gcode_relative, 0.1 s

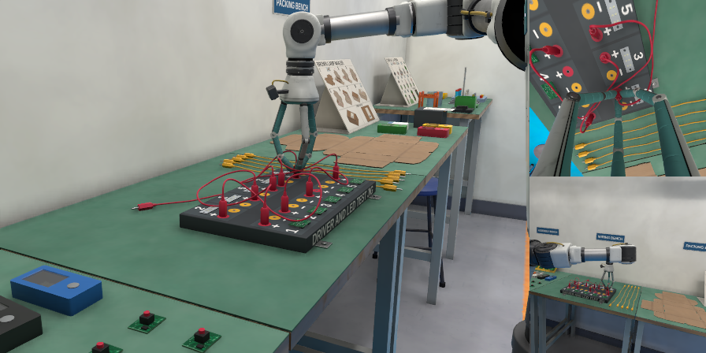R 505 -389 849, 1 0 -100, 64 -77 1, 5, tips 0 -8 198, 8 6 199, -8 6 200. Base. Camera 96 605 1102, 43 -87 -25, -90 -44 1

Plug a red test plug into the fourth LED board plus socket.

G91 G1 X0.5 Y-0.2 Z3.2 A0.0 B0.0 C0.0 S42.8
M100 (thumb) 0.0 -2.8 1.6
M100 (index) 3.0 1.8 2.6
M100 (middle) -3.1 1.8 2.6
